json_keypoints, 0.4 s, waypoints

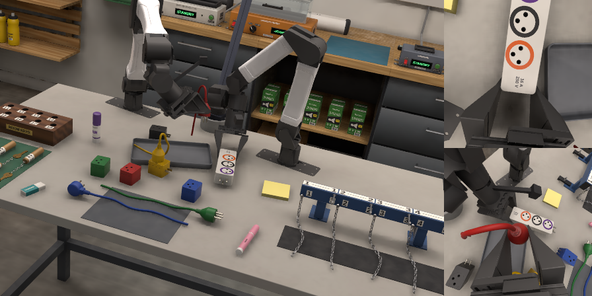R 241 78 169, -38 59 -72, 59 75 30, 35. L 186 146 17, 39 15 -91, 36 -93 0, 52. Camera 1614 781 819, -81 -37 -45, -47 87 13
{"right": {"points": [286.3, 7.0, 254.5, 224.9, 57.1, 160.3, 257.4, 98.0, 176.8]}, "left": {"points": [138.9, 128.9, 125.7, 198.8, 112.7, 16.8, 173.2, 180.2, 16.6]}}

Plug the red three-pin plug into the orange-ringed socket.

{"right": {"points": [307.6, 88.1, 191.2, 232.7, 130.9, 104.9, 262.6, 164.1, 107.0]}, "left": {"points": [138.9, 129.0, 125.7, 197.1, 117.5, 16.8, 175.0, 175.6, 16.6]}}
